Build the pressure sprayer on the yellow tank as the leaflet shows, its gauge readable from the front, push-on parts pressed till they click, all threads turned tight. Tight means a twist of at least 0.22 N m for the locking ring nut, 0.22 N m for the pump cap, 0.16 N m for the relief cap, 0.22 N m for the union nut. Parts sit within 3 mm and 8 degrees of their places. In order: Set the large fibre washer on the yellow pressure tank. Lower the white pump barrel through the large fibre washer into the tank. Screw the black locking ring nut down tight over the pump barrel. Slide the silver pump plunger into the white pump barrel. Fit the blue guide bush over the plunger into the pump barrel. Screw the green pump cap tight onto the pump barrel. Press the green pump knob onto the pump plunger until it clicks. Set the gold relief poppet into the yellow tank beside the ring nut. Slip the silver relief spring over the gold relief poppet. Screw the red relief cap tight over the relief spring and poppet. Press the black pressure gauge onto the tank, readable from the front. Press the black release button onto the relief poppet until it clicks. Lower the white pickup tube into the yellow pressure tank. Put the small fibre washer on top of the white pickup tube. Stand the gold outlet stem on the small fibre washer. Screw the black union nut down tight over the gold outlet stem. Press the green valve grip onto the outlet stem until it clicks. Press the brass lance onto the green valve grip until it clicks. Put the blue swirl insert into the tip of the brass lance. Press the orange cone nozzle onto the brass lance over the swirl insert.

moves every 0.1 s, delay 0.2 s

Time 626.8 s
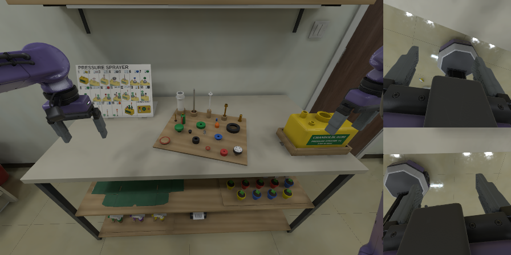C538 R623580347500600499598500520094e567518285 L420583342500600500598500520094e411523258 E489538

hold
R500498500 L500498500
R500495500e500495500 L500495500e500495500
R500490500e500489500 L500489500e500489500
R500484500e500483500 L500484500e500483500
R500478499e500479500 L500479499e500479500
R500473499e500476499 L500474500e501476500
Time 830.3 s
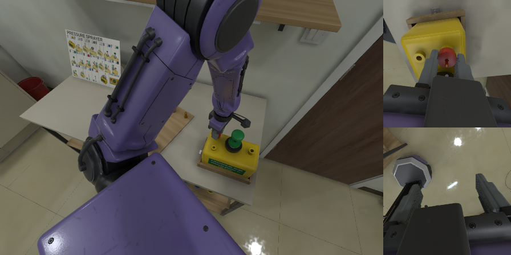C556 R665574188500600500567500426094e583512205 L530645339500600500563500578031e507518303 E548556

hold
L500500500500511500500
L500500500500525500500
L500500500500543500500
L500500500500556500500
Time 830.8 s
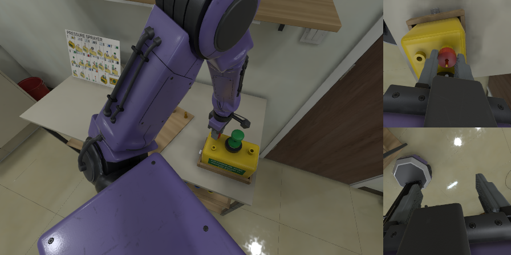C556 R665574188500600500567500426094e583512205 L530645339500600500568500573031e506518304 E548556

L500500500499564500500
L500500500499567500500
L500500500499567500500
L500500500500567500500
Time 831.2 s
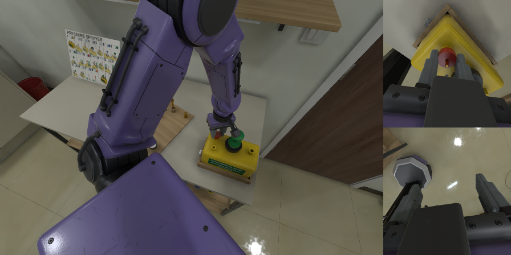C556 R665574188500600500567500426094e583512205 L530645339500600500599500514031e502517309 E548556

L501501500500567500500
L501501500500568500500
L501501500500568500500
L501501500500567500500e478507524
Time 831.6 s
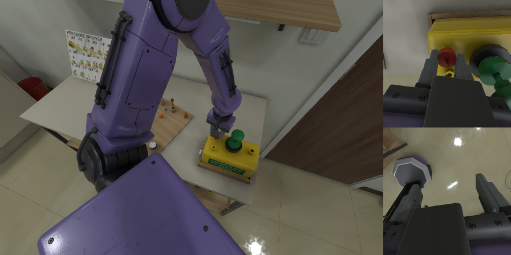C556 R665574188500600500567500426094e583512205 L530645339500600500577500436031e496517316 E548556

L501501500500567500500
L501501500500567500500
L501501499500567500500
L501501499500567500500
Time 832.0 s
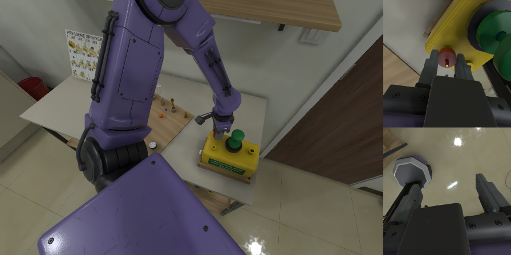C556 R665574188500600500567500426094e583512205 L530645339500600500504500400031e488519325 E548556

L501501499500567500500e473518527
L501501499500568500500
L501501499500568499500
L501501499499567499500
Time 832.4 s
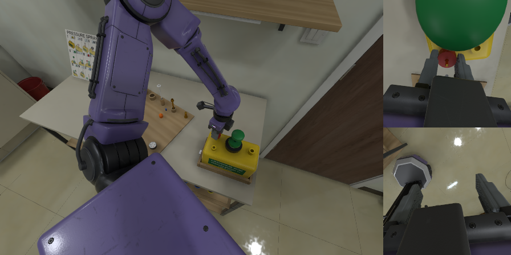C556 R665574188500600500567500426094e583512205 L530646339499600500429500429031e480524333 E548556

L501501499499567500500
L502501499499567500500e478525519
L501501499500568500500
L501501499500566500500
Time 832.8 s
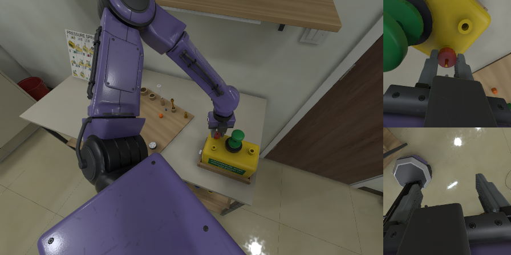C556 R665574188500600500567500426094e583512205 L530646339500600500400500505031e471531341 E548556

L501501499500556500500
L501501499500543500500e490516508
L501501499500525500500
hold
